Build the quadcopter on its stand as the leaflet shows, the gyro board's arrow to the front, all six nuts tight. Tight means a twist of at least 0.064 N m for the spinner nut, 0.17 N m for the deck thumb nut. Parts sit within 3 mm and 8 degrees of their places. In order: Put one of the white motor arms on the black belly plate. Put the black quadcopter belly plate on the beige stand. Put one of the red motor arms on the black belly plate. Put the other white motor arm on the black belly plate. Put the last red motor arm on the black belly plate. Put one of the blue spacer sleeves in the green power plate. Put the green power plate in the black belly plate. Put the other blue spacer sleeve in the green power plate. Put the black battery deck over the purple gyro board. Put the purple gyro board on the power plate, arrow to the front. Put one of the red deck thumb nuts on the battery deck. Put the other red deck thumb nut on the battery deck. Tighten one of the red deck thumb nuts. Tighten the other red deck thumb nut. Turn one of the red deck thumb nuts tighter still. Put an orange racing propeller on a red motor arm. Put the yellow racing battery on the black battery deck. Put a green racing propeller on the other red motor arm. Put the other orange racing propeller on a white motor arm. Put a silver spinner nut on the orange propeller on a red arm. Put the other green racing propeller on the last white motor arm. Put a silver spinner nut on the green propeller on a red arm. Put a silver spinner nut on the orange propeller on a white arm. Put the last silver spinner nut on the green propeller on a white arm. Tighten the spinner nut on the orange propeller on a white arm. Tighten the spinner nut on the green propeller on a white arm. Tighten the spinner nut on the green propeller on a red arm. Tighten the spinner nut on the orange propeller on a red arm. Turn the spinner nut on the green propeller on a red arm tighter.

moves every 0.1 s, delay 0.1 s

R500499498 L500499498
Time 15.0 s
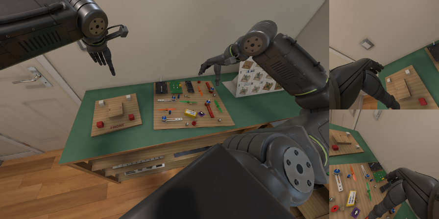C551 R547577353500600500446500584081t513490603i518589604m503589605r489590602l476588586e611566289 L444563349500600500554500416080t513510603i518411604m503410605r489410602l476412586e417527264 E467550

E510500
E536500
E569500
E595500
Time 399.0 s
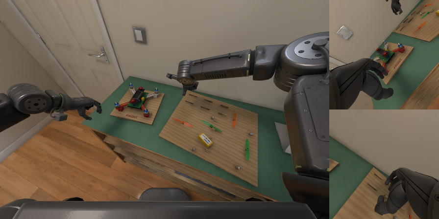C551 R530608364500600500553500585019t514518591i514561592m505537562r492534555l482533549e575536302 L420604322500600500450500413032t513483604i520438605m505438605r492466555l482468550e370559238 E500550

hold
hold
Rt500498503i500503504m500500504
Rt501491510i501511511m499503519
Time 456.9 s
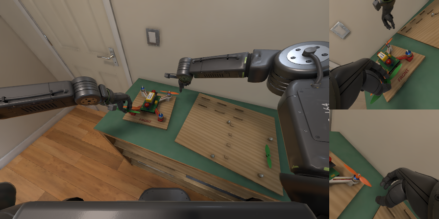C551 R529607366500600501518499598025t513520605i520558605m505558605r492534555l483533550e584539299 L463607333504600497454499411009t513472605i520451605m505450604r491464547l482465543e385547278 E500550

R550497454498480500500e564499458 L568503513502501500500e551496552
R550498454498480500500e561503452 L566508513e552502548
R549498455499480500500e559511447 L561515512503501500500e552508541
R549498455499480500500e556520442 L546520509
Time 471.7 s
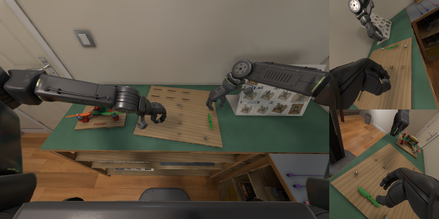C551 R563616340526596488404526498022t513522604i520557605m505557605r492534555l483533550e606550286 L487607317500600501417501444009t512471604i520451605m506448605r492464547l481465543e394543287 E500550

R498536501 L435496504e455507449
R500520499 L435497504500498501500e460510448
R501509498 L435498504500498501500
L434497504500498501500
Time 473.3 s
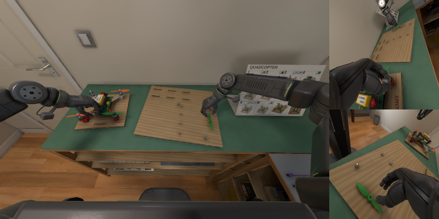C551 R562628341528595489404528493022t513522604i520557605m505557605r492534555l483533550e604554289 L419604323500600501422500438009t512471604i520451605m506448605r492464547l481465542e370558242 E500550

hold
hold
R501500499 L502500500
R502500499 Lt501489497
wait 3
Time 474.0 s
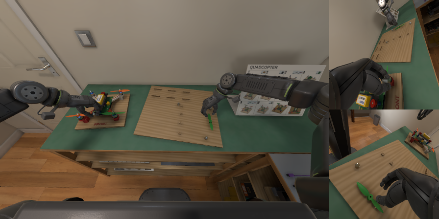C551 R562628341528595489404528493022t513522604i520557605m505557605r492534555l483533550e604554289 L419605323500600501422500438009t512471604i520451605m506448605r492464547l481465542e370557242 E500550

R503507497
R505515496500499499500
R508521496
R508522496
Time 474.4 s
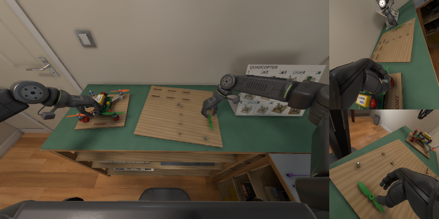C551 R563631340529595489404528493022t513522604i520557605m505557605r492534555l483533550e604556289 L419605323500600501422500438009t512471604i520451605m506448605r492464547l481465542e370557242 E500550

R507521496
R506518497
R505516497500500500500
R505514497
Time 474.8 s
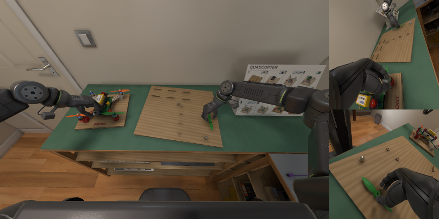C551 R566639339529595489404528492022t513522604i520557605m505557605r492534555l483533550e604560289 L419605323500600501422500438009t512471604i520451605m506448605r492464547l481465542e370557242 E500550

hold
R502504499
R501501499
Rt500503500i500498500m500498501
R501501499t500505500i500496500m500496501 L501499499
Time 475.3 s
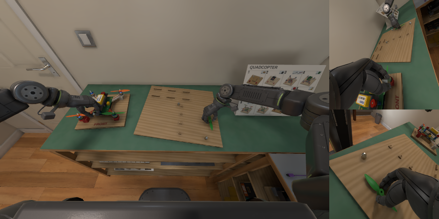C551 R567641339529595489404528492022t513522604i520557605m505556604r492534555l483533550e604561289 L419605323500600501422500438009t512471604i520451605m506448605r492464547l481465542e370557242 E500550

hold
Rt500504500i500496500m500496500
Rt500504500i500496500m500496500
Rt500499500i500496500m500501500
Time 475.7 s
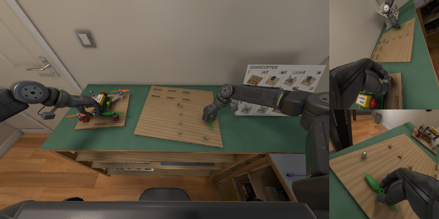C551 R567642339529595489404528492013t513526605i520552605m505551605r492534555l483533550e604561289 L419605323500600501422500438009t512471604i520451605m506448605r492464547l481465542e370557242 E500550

Rt500501500i499500500m500501500
Rt500506498i500499499m500498499r500500499l500500499
Rt501512497i499497499m500496499r500500498l500500498
Rt501510497i500497499r500500497
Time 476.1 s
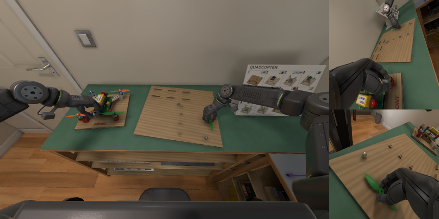C551 R567642339529595489404528492011t513527604i520552605m505550605r492534555l482533550e604561289 L419605323500600501422500438009t512471604i520451605m506448605r492464547l481465542e370557242 E500550

Rt501508498i499496499l500500498
Rr500500498l500500498
R500499499r500500498
R499496499t501508498m499496499r500500498l501501498
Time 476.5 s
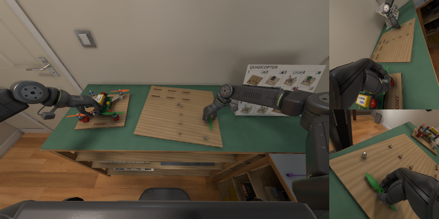C551 R567642339529595489404528492010t513528604i520552605m506550605r492534552l482533547e604561289 L419605323500600501422500438009t512471604i520451605m506448605r492464547l481465542e370557242 E500550

R498493500501500502500r500500498
R498492500502500505500t501509497m500496498r500500498l500500498 Lt502489496m499507497
R499494499503501510500i500495498r500500498l500500498
R499496498505501513500t500509497m500496498r500501498e511505489
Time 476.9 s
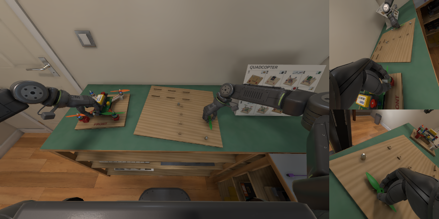C551 R566640339526596490404525493010t513528604i519552605m505550605r492533550l482534545e606561287 L419605323500600501422500438009t513471604i520451605m505448604r492464547l481465542e370557242 E500550

R499497498506501516500e512508488 Lt501493498i499503499m500504498
R498497498506501517500t500510497l500501499
R498497498506501517500t501511497i499495499m500495498r499501499 Lm500504499
R499498498505501514500
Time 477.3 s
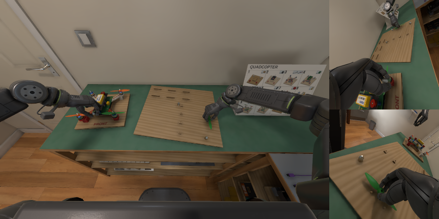C551 R564638339507600496400507495010t512528604i520551605m505550605r492534548l482534543e610563282 L419604323500600501422500438009t513471604i520450605m505449604r492464547l481465542e370557242 E500550

R500498499504500511500
hold
R500499499501500503500
hold
